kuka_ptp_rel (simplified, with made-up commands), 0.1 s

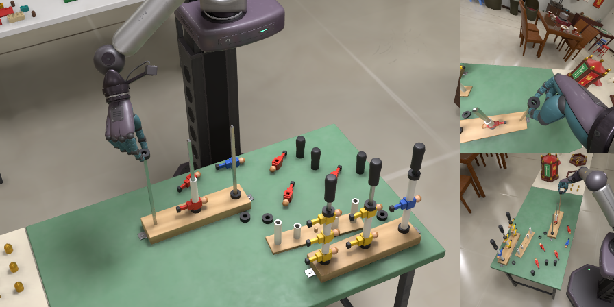R joints 30 51 -40 81 -97 -55 113, 509 -423 297, 15 26 -95, 87 -50 0, 14, tips 16 27 124, 15 66 125, 7 45 63, -10 43 56, -22 42 51. Torso joints 805. Base. Camera 1781 -709 1464, -68 28 -68, 41 91 -4

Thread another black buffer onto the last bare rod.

PTP_REL {A1 0.63, A2 1.72, A3 1.16, A4 0.22, A5 1.91, A6 1.00, A7 -2.30}
GRIP(0.3)
